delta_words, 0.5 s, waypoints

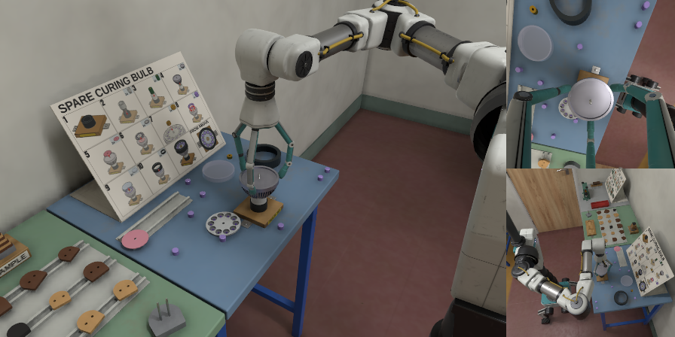R 15 540 740, 0 100 0, 69 0 -72, 87, tips 0 -50 199, 44 25 200, -43 25 200. Base. Camera 644, 0 57 82, 100 0 0

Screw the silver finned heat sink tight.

R right 0 cw 75 close 15t500505500i492496500m507495500 B500500500
